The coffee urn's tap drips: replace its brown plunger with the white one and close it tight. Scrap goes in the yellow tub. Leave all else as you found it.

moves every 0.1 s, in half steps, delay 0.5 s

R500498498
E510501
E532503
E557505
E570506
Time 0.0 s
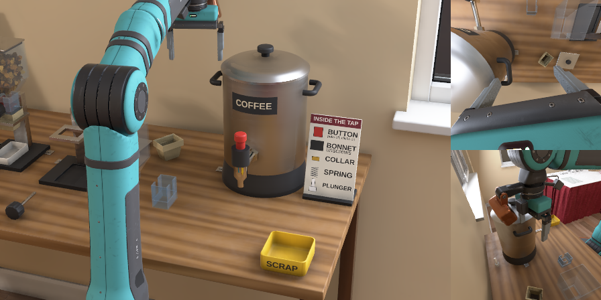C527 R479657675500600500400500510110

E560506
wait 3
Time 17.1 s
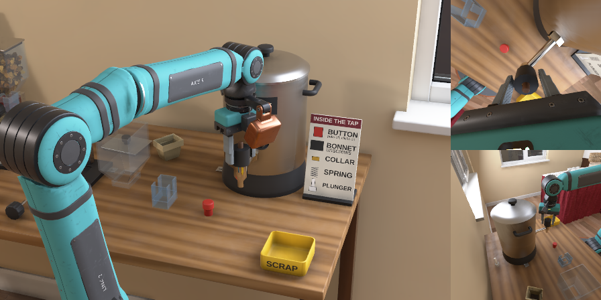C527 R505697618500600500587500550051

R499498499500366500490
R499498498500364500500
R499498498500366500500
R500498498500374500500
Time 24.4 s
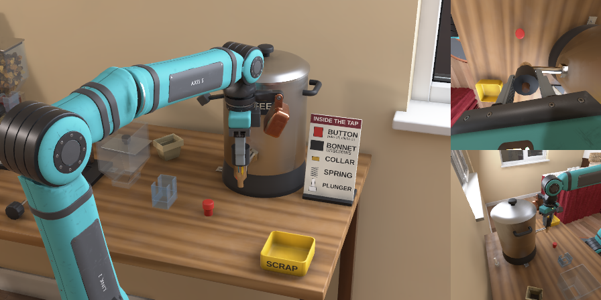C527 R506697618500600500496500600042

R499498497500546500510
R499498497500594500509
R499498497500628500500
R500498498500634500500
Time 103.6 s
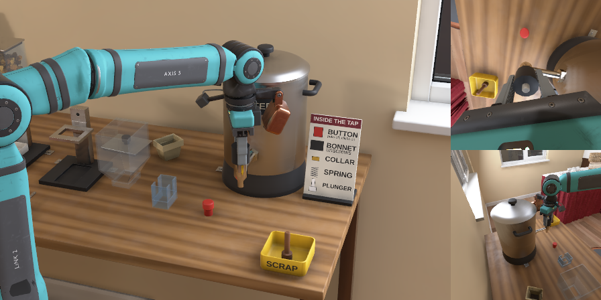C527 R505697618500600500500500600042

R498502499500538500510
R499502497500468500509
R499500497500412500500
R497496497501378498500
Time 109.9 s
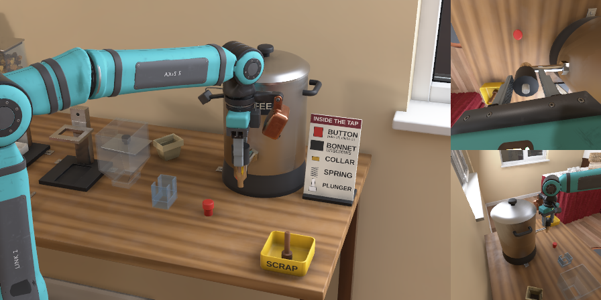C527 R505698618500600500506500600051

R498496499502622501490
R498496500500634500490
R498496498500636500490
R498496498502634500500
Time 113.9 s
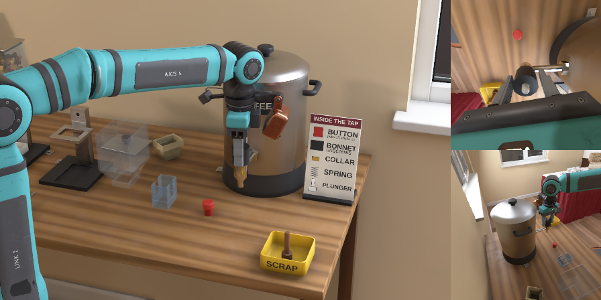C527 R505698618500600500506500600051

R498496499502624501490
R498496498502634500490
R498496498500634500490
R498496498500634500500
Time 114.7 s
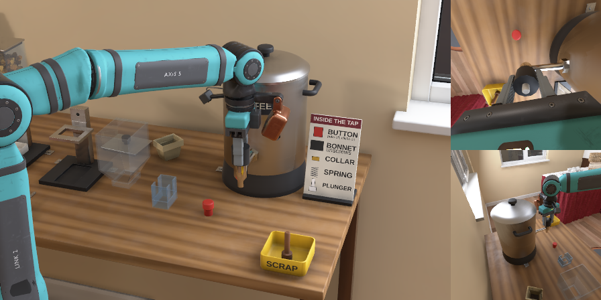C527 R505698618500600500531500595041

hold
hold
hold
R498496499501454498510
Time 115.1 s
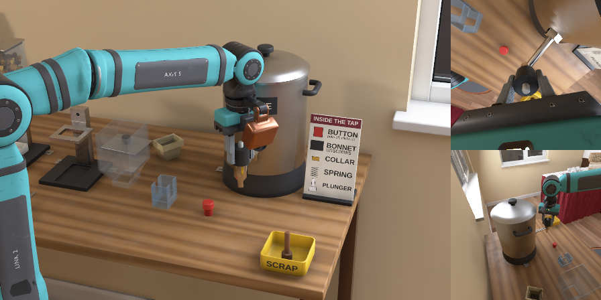C527 R505698618500600500590500543041

R498496499501406498500
R498496499500374500500
R497498498500366500500
R497498497500366500500
R498498497500366500500
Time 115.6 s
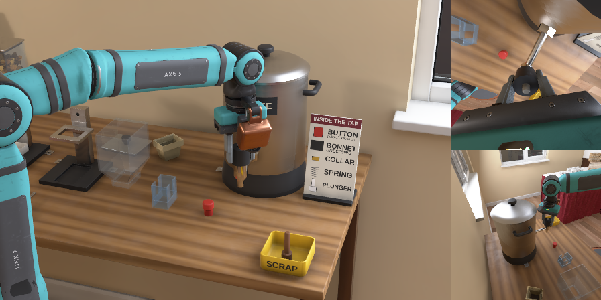C527 R505698618500600500594500533041

R499496498500366500500
R498498498500374500500
R498496498502412500500
R497498497502464500460
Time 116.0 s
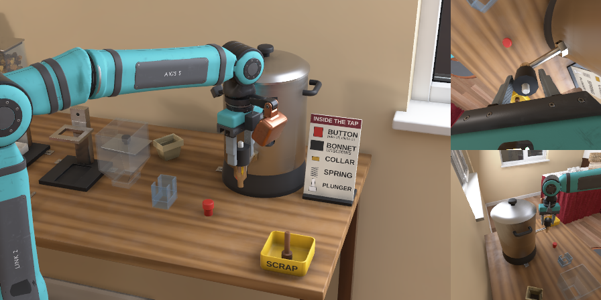C527 R505698618500600500555500584051

R499496497500534500460
R498498499500590500460
R498498499500622500490
R498498498500634500490
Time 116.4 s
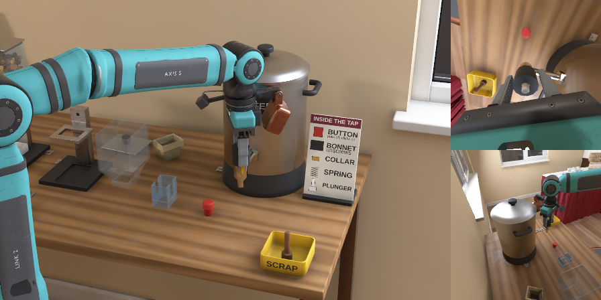C527 R506698618500600499475501597051

R498498498500634500490
R498498498500636500500
R497498499500634500500
R499498498500626500500
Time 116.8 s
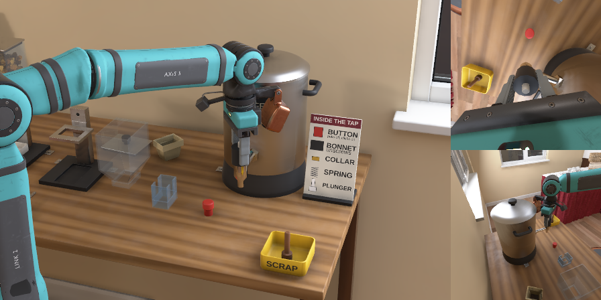C527 R505698618500600500480500598041

R499496499500588500500
R498496499500536500510
R498496499500466500500
R499498497500410500500
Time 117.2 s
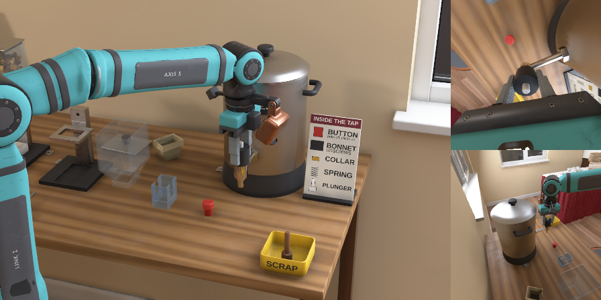C527 R505698618500600500559500581041

R497498497500378500500
R497498498500368500500
R497496497501366499500
R499498498502366499500
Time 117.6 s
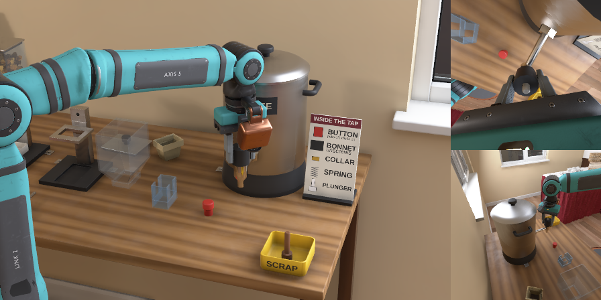C527 R505698618500600500594500535052

R497498499500366500500
R498498498500374500500
R498496498500412500500
R499496498500464498460
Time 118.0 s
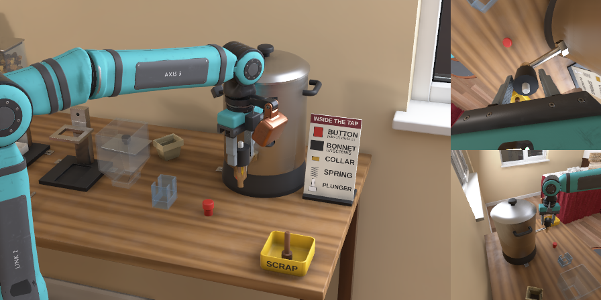C527 R505698618500600500555500584051

R498496499501534498460
R498498499501590498460
R498498499500622500490
R498498498500632500490
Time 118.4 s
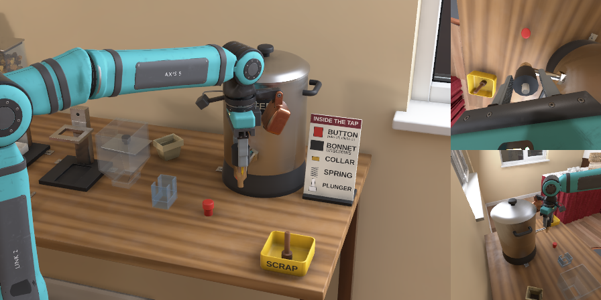C527 R505698618500600500475500597051

R498498498500634500490
R498498498500636500500
R497498499500636500500
R497498500502626499500
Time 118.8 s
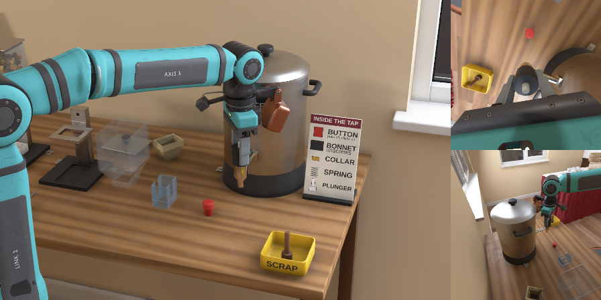C527 R505698618500600500480500598042

R499496499501588499500
R498496499500536500510
R498496499500466500509
R498498499501410498500
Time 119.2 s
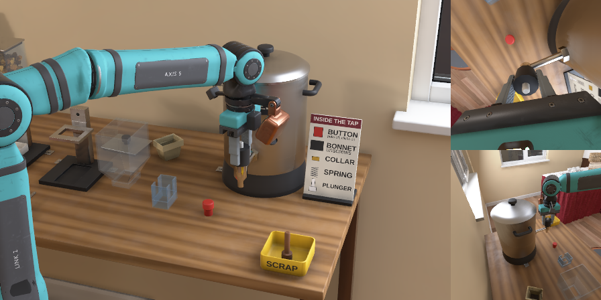C527 R505698618500600500559500581042

R497498497501378498500
R497498498501368498500
R497496497500366500500
R499498498500364500500
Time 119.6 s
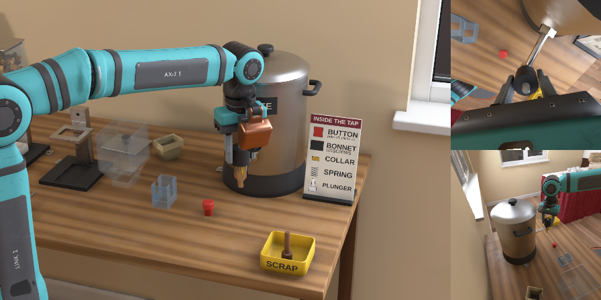C527 R505698618500600500594500534052

R499498498500366500500
R498498498500374500500
R498496498500412500500
R499496498500464500460
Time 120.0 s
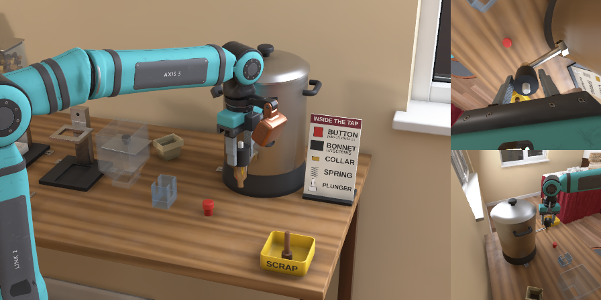C527 R505698618500600500563500577051

R499496497501534498460
R498498499501590498460
R496498499501622498490
R498498500502634500490
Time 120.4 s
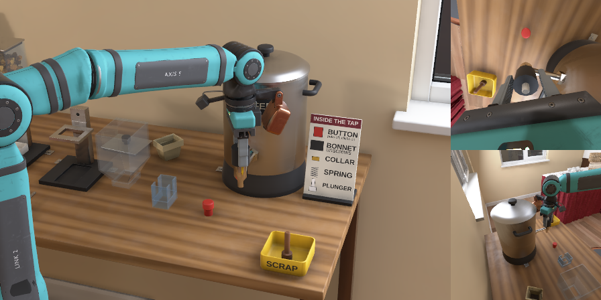C527 R505698618500600500475500597051

R498498498502634500490
R498498498500634500500
R497498499500634500500
R497498500502628499500
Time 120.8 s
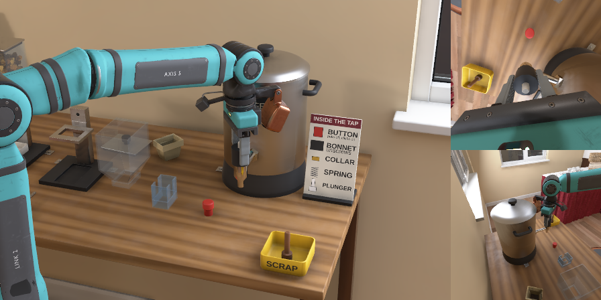C527 R506698618500600500480500598042

R499498499501588499500
R498496499501544498500
hold
hold
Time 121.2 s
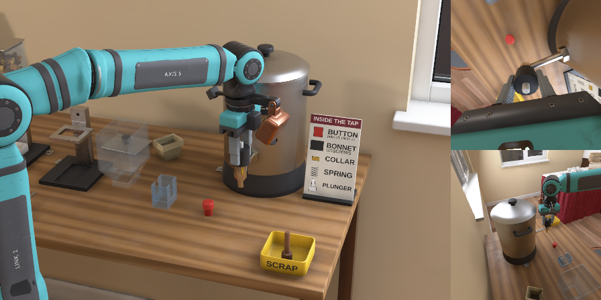C527 R505698618500600500559500581042

hold
R498496499501454498510
R498496499501406498509
R498498499501374498500
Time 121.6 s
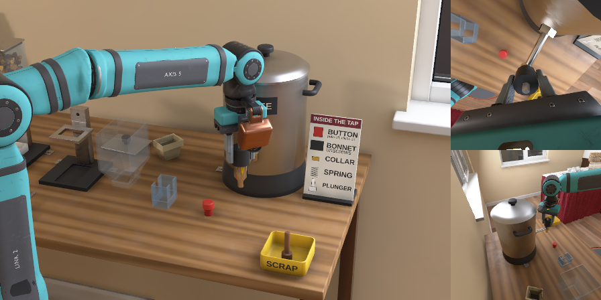C527 R505698618500600500594500534042

R497498498500366500500
R497498497500366500500
R499496498500366500500
R499498498500366500500
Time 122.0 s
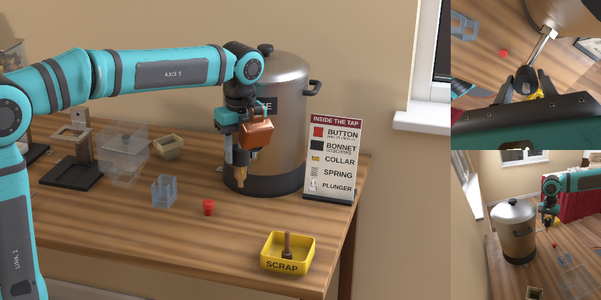C527 R505698618500600500592500539048

R498498498500374500500
R498498498500412500500
R497496497502464499460
R499496497503534499460
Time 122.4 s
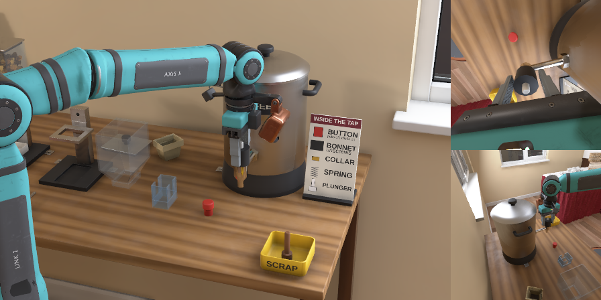C527 R505698618500600500526500597051

R497498497500590500460
R498498499500622500500
R498498500500632500500
R498496498500634500500
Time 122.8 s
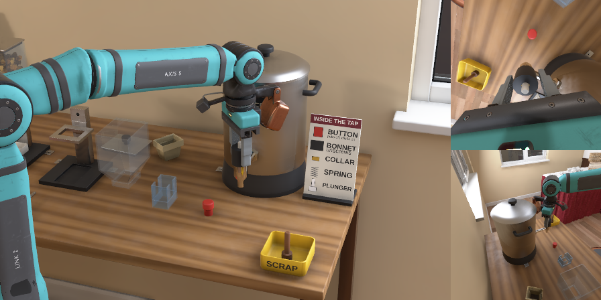C527 R505698618500600499459501591051

R498496498500634500490
R497496499500634500490
R499496498500626500490
R499496499500588500500
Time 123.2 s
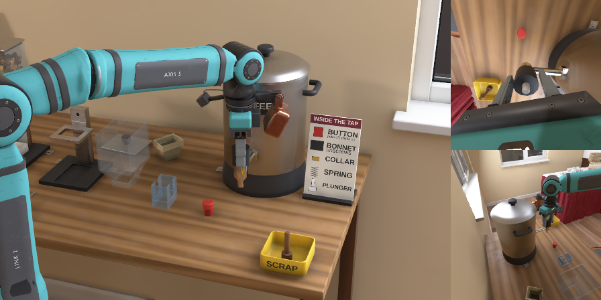C527 R505698618500600500511500599043

R498496499500536500510
R498496499500466500509
R498496499500412500500
R498496499500378500500
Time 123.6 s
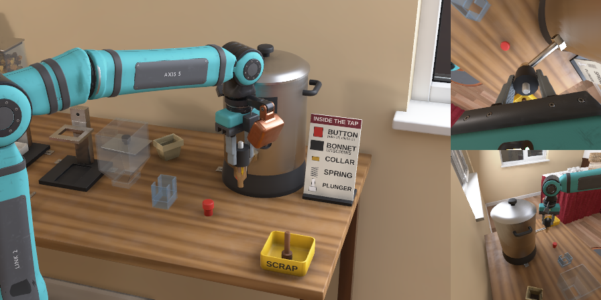C527 R505698618500600500581500559042

R498496499500366500500
R499496499500366500500
R498496497500366500500
R497498497500366500500
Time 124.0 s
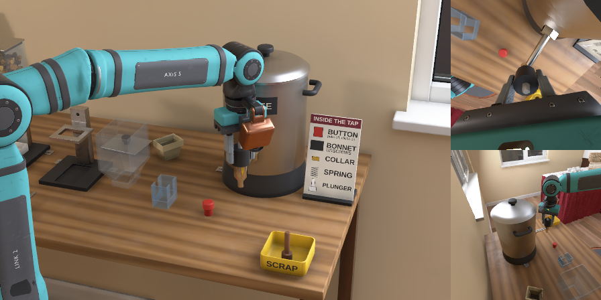C527 R505698618500600500588500547042

R497498496500372500500
R498498498500412500500
R498498500500464500460
R498496499501534498460
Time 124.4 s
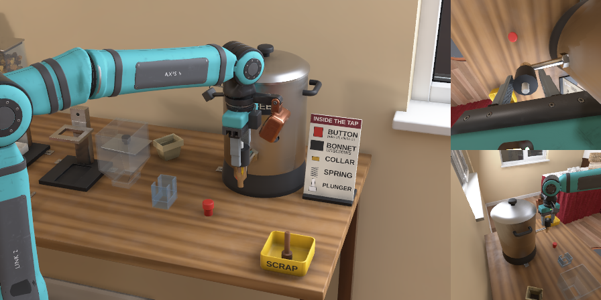C527 R506698618500600500526500596051

R498496499501590498460
R498496499503624499490
R498496498502634500490
R498496498500634500490
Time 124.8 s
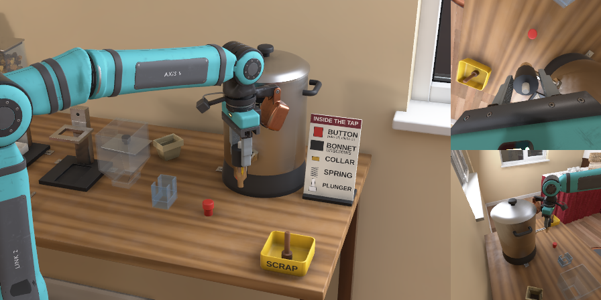C527 R505698618500600499459500591049

R498496498500634500500
R497496499502634499500
R497496500502628499500
R499496499501588499500
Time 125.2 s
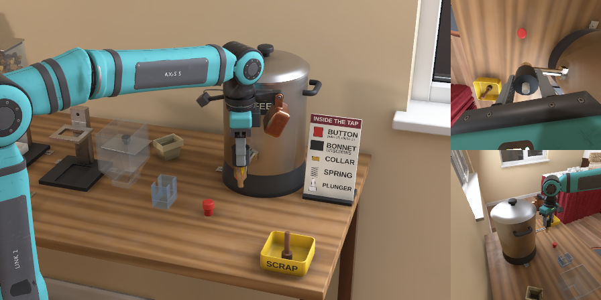C527 R505698618500600500511500599042

R498496499501536498510
R498496499501466498509
R498496499501410498500
R498498499500378500500
